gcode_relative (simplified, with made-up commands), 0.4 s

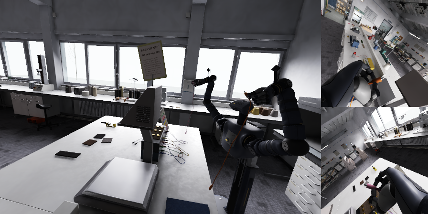R 388 -374 672, 82 44 -38, 43 -90 -10, 2, tips 18 34 106, 19 57 108, 7 44 64, -10 43 57, -22 41 52. L 391 371 672, 82 -43 -38, -42 -90 10, 2, tips 17 -34 106, 19 -56 108, 7 -45 63, -10 -43 56, -22 -42 51. Base. Camera 924 979 761, -15 -96 -25, -99 14 7

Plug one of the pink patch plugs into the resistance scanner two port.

T1 G91 G1 X0.0 Y0.0 Z0.0 A0.0 B0.0 C0.0 S0.0
T2 G91 G1 X0.0 Y0.0 Z0.0 A0.0 B0.0 C0.0 S0.2
M100 (base) 0.0 -0.1 -11.7
